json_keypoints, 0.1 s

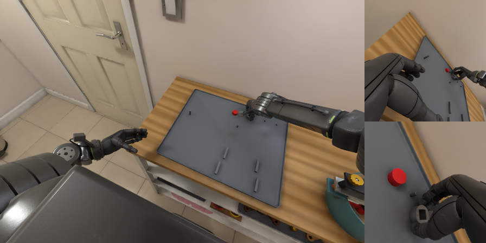R 653 -64 18, 7 -18 -98, 94 35 0, 27, tips 13 20 105, 20 58 106, 5 61 106, -8 34 55, -18 33 50. L 299 265 126, 29 -96 -3, -89 -29 36, 81, tips 13 10 103, 18 -89 104, 3 -90 105, -11 -90 102, -24 -88 86. Base. Camera 119 31 590, 54 24 -81, 41 -91 0
{"right": {"points": [645.2, -42.4, 136.1, 631.4, -72.7, 18.4, 675.3, -56.2, 18.4], "thumb": [12.7, 20.1, 104.9], "index": [19.6, 57.9, 105.8], "middle": [5.3, 61.3, 105.9], "ring": [-8.1, 33.7, 55.0], "little": [-17.7, 32.9, 49.9]}, "left": {"points": [263.8, 379.9, 129.9, 254.4, 251.0, 144.2, 343.7, 279.7, 108.0], "thumb": [12.6, 10.4, 103.3], "index": [17.7, -89.0, 104.3], "middle": [3.3, -89.5, 105.2], "ring": [-10.6, -90.1, 102.1], "little": [-23.7, -87.9, 85.7]}, "base": [0.0, 0.0, 0.000]}

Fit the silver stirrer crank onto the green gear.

{"right": {"points": [645.4, -42.6, 135.5, 631.8, -72.8, 17.9, 674.8, -56.6, 17.8], "thumb": [12.6, 18.8, 103.9], "index": [19.6, 53.4, 104.7], "middle": [5.2, 61.4, 105.8], "little": [-17.6, 33.0, 50.1]}, "left": {"points": [264.0, 379.9, 130.0, 254.6, 250.9, 144.1, 343.9, 279.7, 107.9]}, "base": [0.0, -0.2, 0.000]}
